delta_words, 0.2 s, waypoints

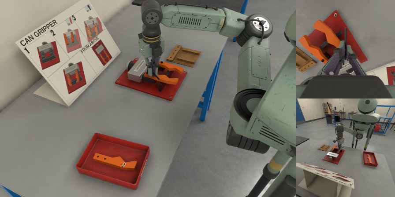R 4 612 761, 0 100 1, -87 0 -49, 3. Base. Camera 712, -1 71 70, 100 2 0

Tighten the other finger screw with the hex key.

R left 7 near 2 cw 12 close 3
